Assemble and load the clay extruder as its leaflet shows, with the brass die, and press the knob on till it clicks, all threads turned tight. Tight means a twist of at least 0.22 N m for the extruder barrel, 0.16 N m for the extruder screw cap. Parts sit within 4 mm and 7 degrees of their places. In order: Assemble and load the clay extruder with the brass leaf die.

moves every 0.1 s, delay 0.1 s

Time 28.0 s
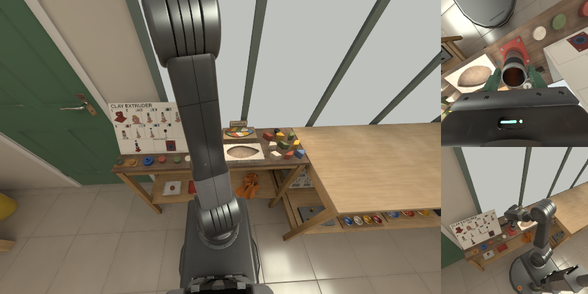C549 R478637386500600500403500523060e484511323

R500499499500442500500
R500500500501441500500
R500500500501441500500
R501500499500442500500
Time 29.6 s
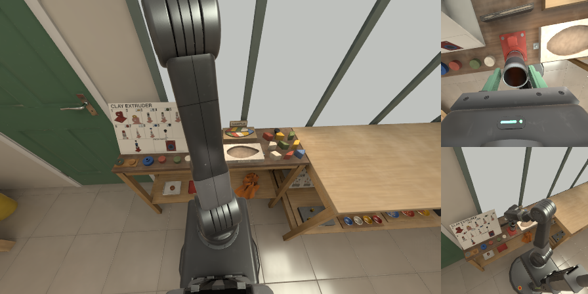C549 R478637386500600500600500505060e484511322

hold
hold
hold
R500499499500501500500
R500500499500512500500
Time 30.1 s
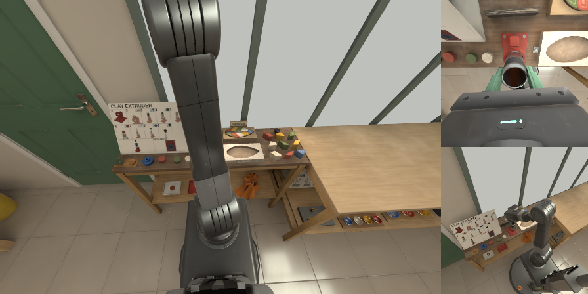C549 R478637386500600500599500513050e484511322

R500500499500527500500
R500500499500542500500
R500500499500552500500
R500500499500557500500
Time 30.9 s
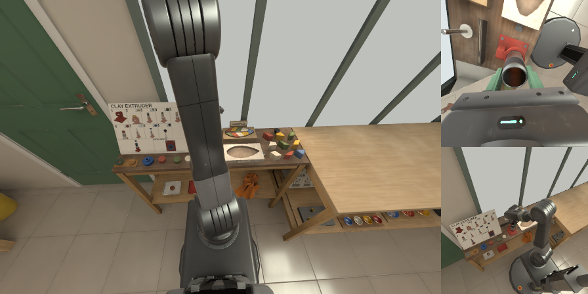C549 R478637386500600500522500403050e484511323

R499499499500558500500
R499499499500559500500
R499499499500559500500
R499499500500558500500
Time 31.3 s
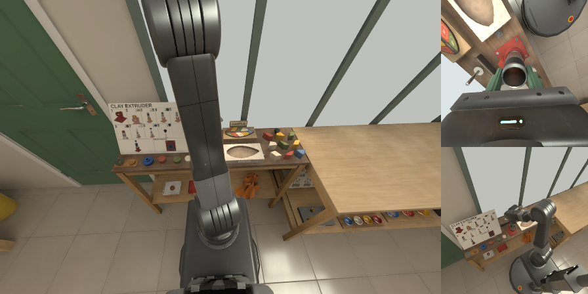C549 R478637386500600500438500421050e484511322

R499499500500558500500
R499499500500559500500
R499499500500559500500
R499499500500558500500
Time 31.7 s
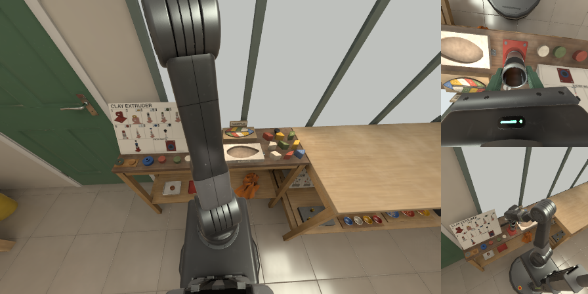C549 R478637386500600500400500498050e483511323

R500499500500558500500
R500499500500559500500
R500499500500559500500
R500499500500559500500
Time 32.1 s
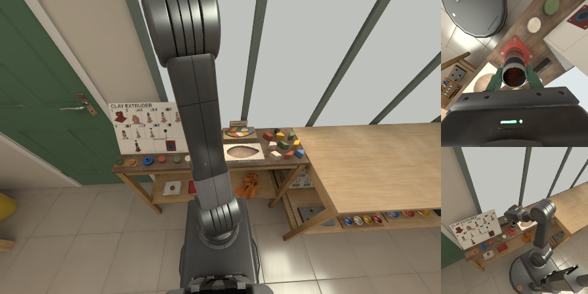C549 R478637386500600500436500577050e484511323

R500499500500558500500
R500499499500558500500
R500499499500559500500
R500499499500559500500
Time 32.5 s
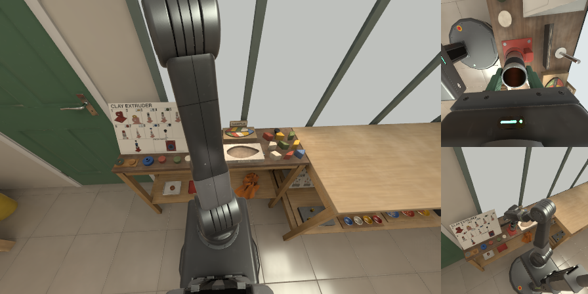C549 R478637386500600500508500600050e484511323

R500499499500558500500
R500499499500550500500
R500499499500540500500
R500499499500525500500
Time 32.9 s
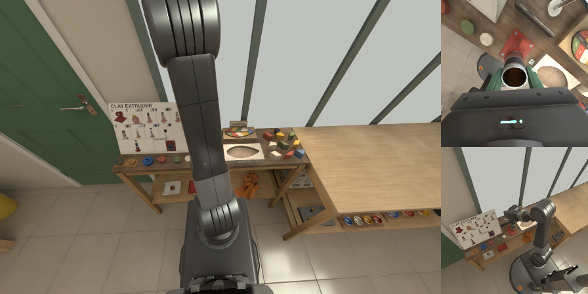C549 R478637386500600500577500564050e483511323

hold
hold
R500499499500500500510
hold
hold
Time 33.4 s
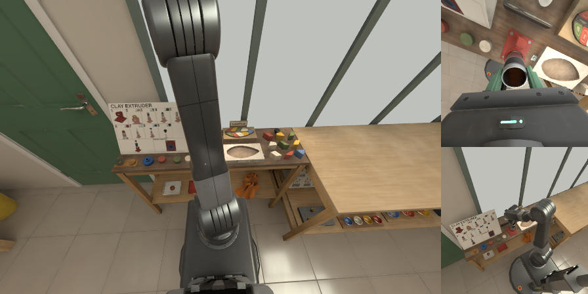C549 R478637386500600500586500552050e483511323

hold
R500499499500499500500
R500500499500488500500
R500500499500473500500
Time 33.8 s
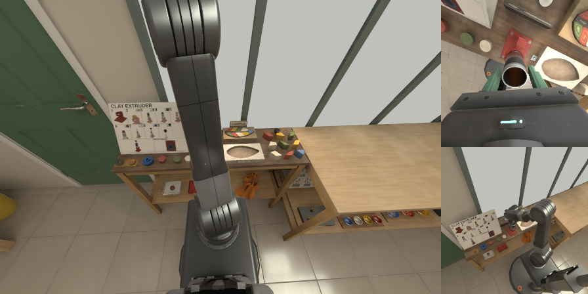C549 R478637386500600500584500554060e484511323

R501500499500459500500
R501499499500448500500
R500499500500443500500
R500499500500442501500
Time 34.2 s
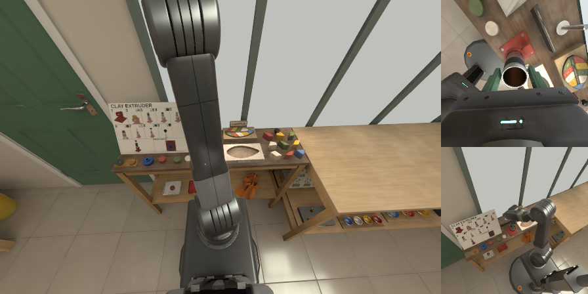C549 R478637386500600500532500595060e484511323

R500500499500441501500
R501500499500441500500
R501500499500441500500
R500499499500442500500
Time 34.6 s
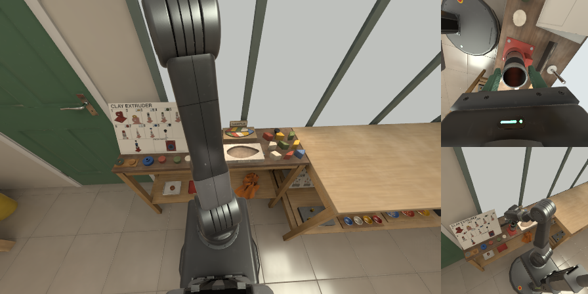C549 R478637386500600500447500585060e484511323

R500499499501442500500
R500499499500441500500
R500500500500441500500
R500500500500442500500
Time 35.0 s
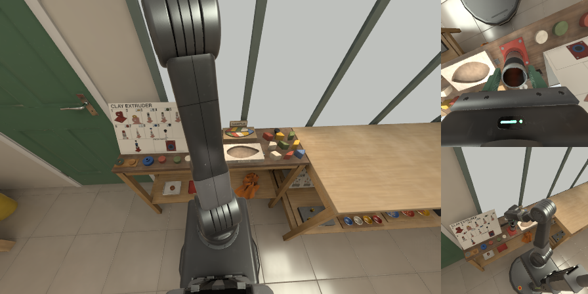C549 R478637386500600500401500512060e484511323

R501500499500442500500
R501499499500441500500
R500499499500441500500
R500499500501442500500
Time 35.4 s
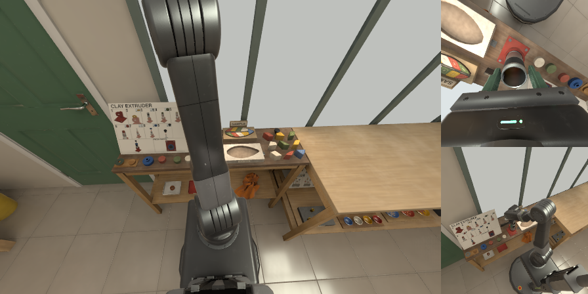C549 R478637386500600500436499423060e484511323

R500500500501442500500
R501500499500441500500
R501500499500441500500
R500499499500442500500
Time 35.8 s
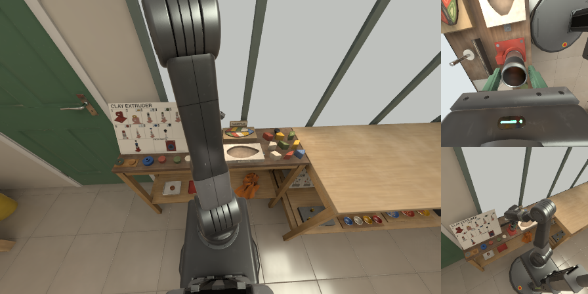C549 R478637386500600500509500400060e484511323

R500499499500442500500
R500500500501441500500
R501500500501441500500
R501499499500442500500
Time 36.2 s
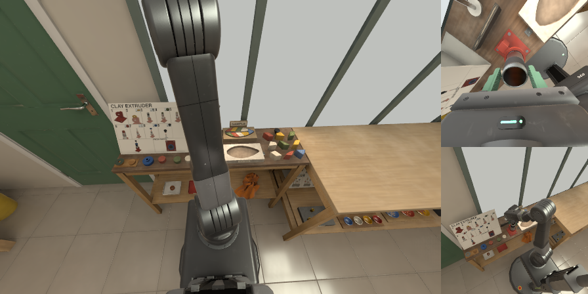C549 R478637386500600500583500444060e484511323

R500499499500450500500
R500500499500460500476
R500500499500476500500
R500499499500491500500
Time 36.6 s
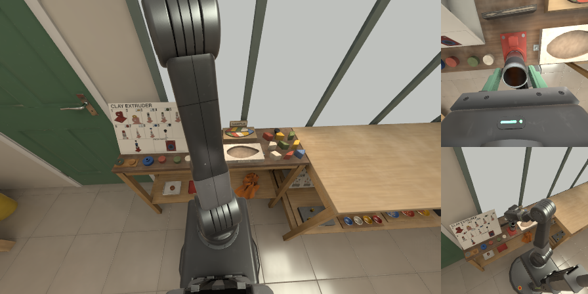C549 R478637386500600500599500512060e484511323

hold
hold
hold
R500500499501501500500
R500500499501512500500
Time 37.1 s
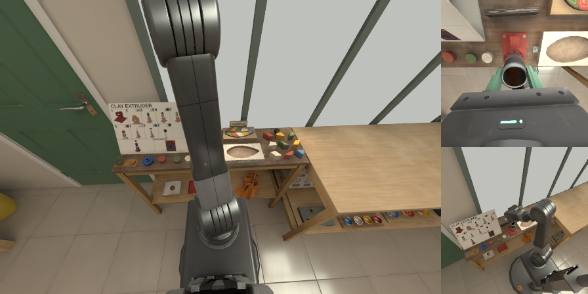C549 R478637386500600500599500513050e484511323

R500500499500527500500
R500500499500542500500
R500500499500553500500
R500500499500557500500
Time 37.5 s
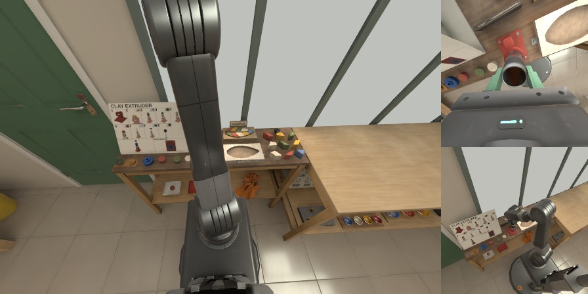C549 R478637386500600500594500466050e484511323

R500500499500558500500
R500500499500559500500
R500500499500559500500
R500500499500558500500
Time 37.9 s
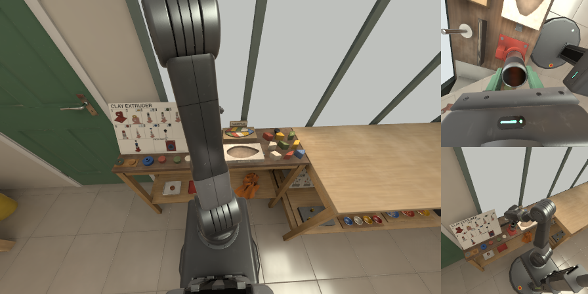C549 R478637386500600500533500406050e484511323

R500500499500558500500
R500500499500559500500
R500499499500559500500
R500499499500559500500
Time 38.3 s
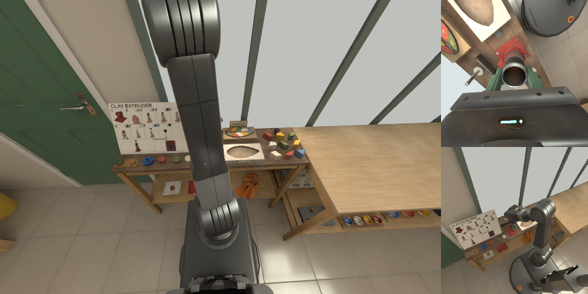C549 R478638386500600500448500415050e483511323

R500499499500559500500
R500499499500558500500
R500499499500558500500
R500499499500559500500
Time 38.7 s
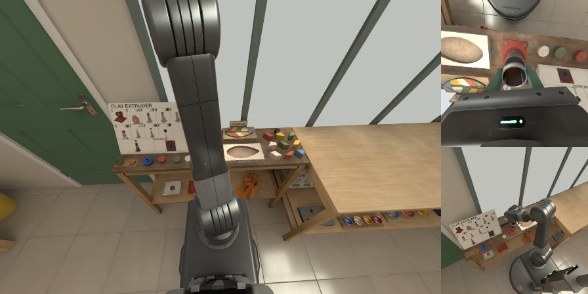C549 R478638386500600500400500498050e483511323

R500499499500559500500
R500499499500558500500
R500499499500558500500
R500499499500559500500
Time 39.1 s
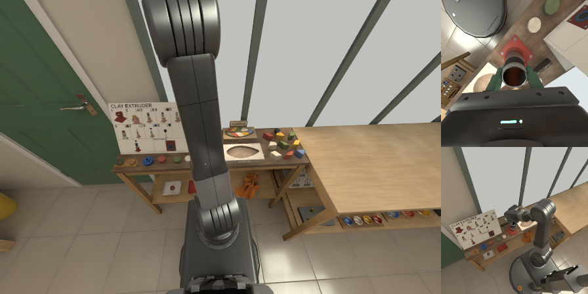C549 R478638386500600500427500569050e483511323

R500499499500559500500
R499499499500559500500
R499499499500559500500
R499499499500558500500
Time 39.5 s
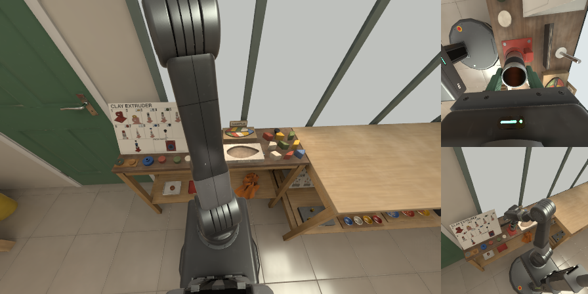C549 R478638386500600500508500600050e483511323

R500499499500558500500
R500499499500551500500
R500499499500540500500
R500499499500524500500
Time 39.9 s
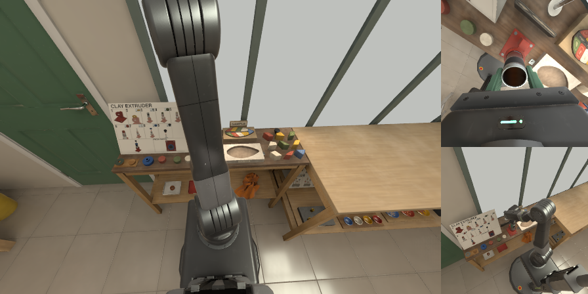C549 R478638386500600500581500558050e483511323

R500499499500509500500
hold
hold
R500499499500500500510
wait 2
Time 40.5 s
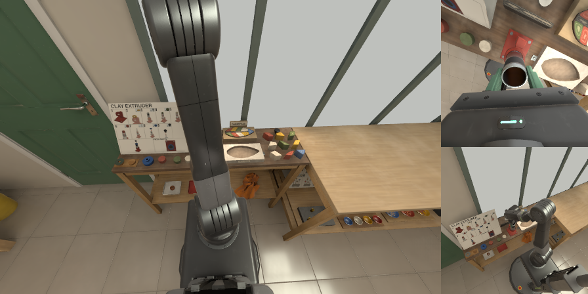C549 R478638386500600500586500552050e483511323

hold
R500499500500495500500
R500500500500482500500
R500500499500468500500
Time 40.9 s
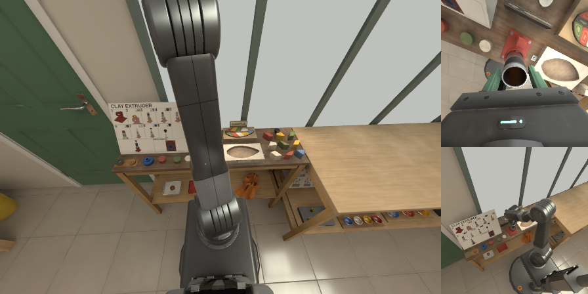C549 R478638386500600500584500554060e484511323

R500500499500456500500
R500499499500448500500
R500499499500446500500
R501499499500446500500
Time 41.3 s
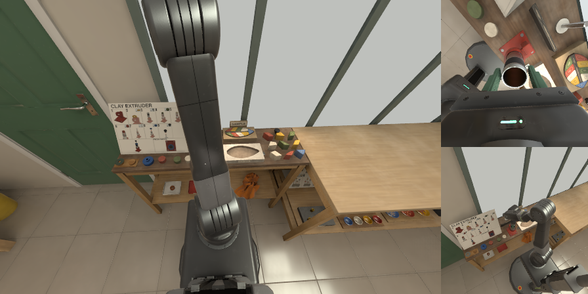C549 R478638386500600500537500593060e483511323

R501500499500445500500
R500500500500445500500
R500500500500445500500
R500499499500449500500
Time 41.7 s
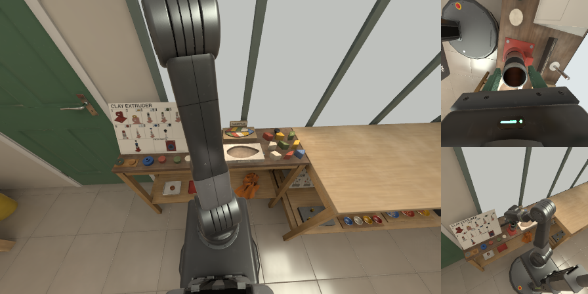C549 R478638386500600500456500590060e483511323

R501499499500458500500
R501500499500470500476
R500500499500485500500
hold
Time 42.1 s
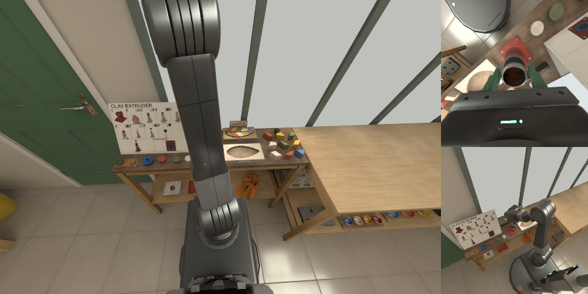C549 R478638386500600500410500544060e483511323

hold
hold
hold
hold
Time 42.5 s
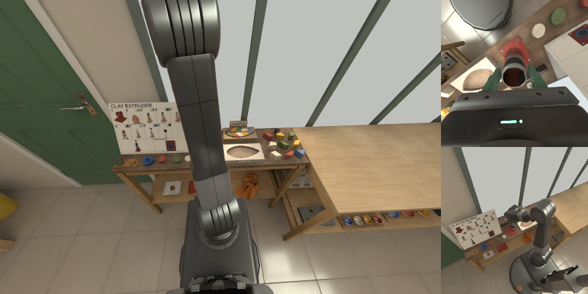C549 R478638386500600500410500543049e483511323

hold
R500500500500504500500
R500500500500515500500
R500500500500527500500
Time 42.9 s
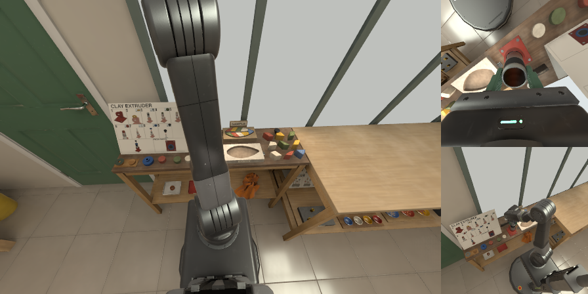C549 R478638386500600500412500548049e483511323

R500500500500538501500
R500500500500544501500
R500500500500546500500
R501500500500546500500
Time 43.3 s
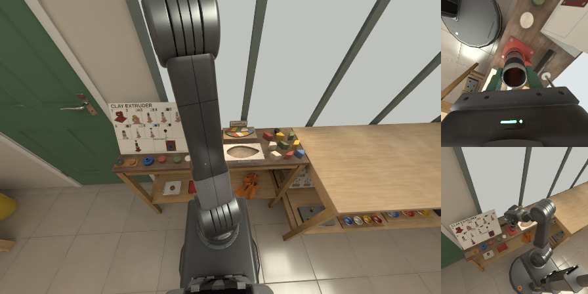C549 R478638386500600500453500588049e483511323

R501500499500547500500
R501500499500544500500
R501500499500536500500
R501500499500530500500
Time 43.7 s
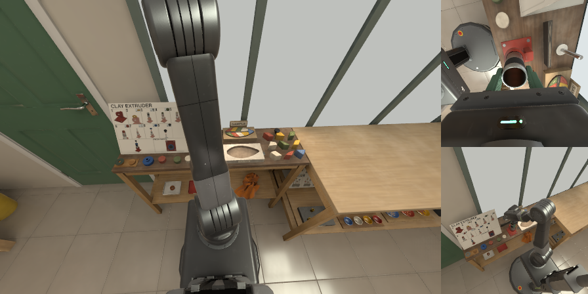C549 R478638386500600500512500599049e484511323

R501500499500528500500
R501500499500526500500
R500500499500521500500
R500500499500514500500
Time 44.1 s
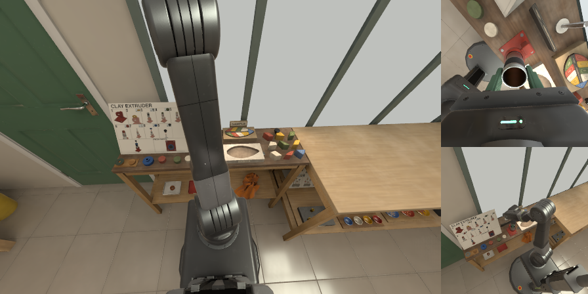C549 R478638386500600500550500587050e483511323

R500499499500507500500
hold
hold
R501499499500506500500
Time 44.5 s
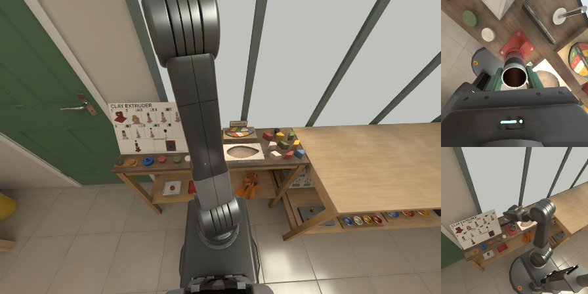C549 R478638386500600500560500580050e483511323

R501499499500510500500
R500499499500510500500
R500499499500507500500
hold
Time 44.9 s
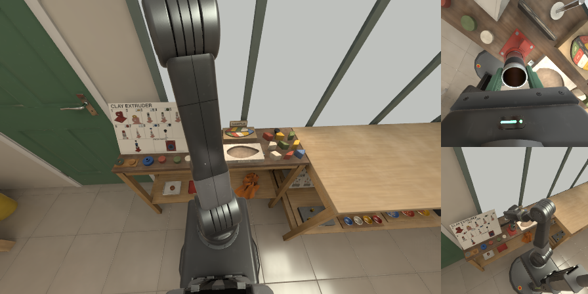C549 R478638386500600500568500573050e483512323

hold
hold
hold
R500500499500506501500
R500500499500510501500
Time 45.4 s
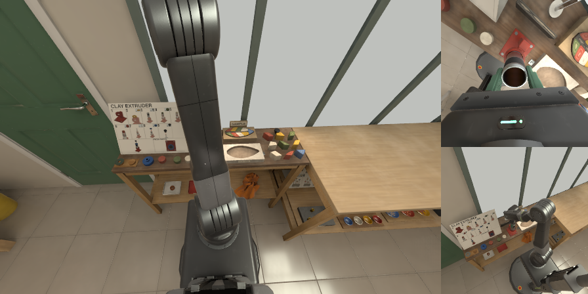C549 R478638386500600500571500571049e483511323

R500500499500511500500
R500500499500509500500
hold
hold
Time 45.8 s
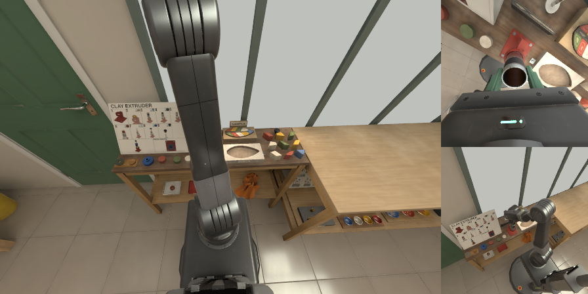C549 R478638386500600500578500563050e483511323

R500500498500507500500
R500500498500512500500
R500499499500511500500
R500499499500508500500
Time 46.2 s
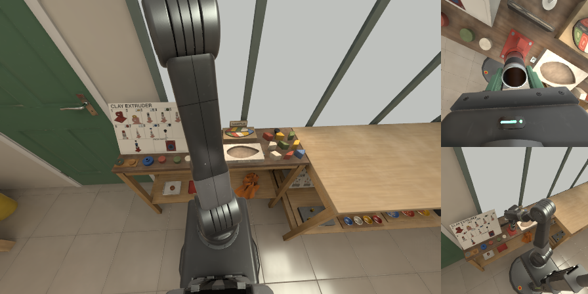C549 R478638386500600500583500556050e483511323

hold
hold
hold
hold
R500499499500501500510
